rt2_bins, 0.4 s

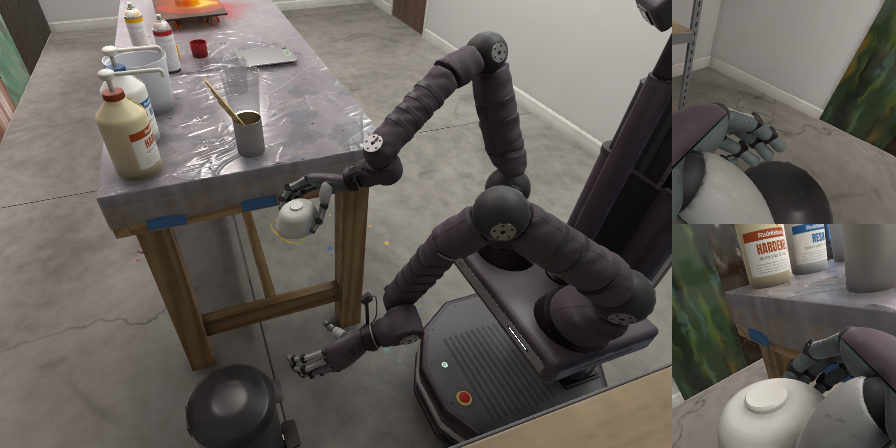R 628 -263 850, 71 30 -64, 51 -84 17, 89, tips 15 -12 140, 20 90 141, 4 94 141, -12 93 136, -27 90 121. L 665 -61 613, 49 -69 -53, -82 -57 -2, 114, tips 15 24 137, 21 -109 141, 4 -109 140, -13 -110 136, -28 -111 118. Camera 804 543 1550, -24 -71 -66, -95 32 0

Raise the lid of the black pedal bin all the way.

0 128 128 99 128 128 128 91 128 128 128 128 128 128 128 128 128 128 128 128 128 128 128 129 128 99 128 128 128 0 128 128 128 128 128 128 128 128 128 128 128 128 128 128 128
